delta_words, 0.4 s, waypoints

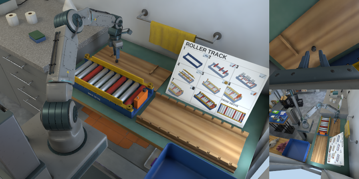R -99 848 1158, 1 100 0, 43 -1 -90, 28. Base. Camera 912, 1 70 71, 100 -1 0

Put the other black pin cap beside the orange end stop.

R down 39 away 1 tipaway 1 B500500500
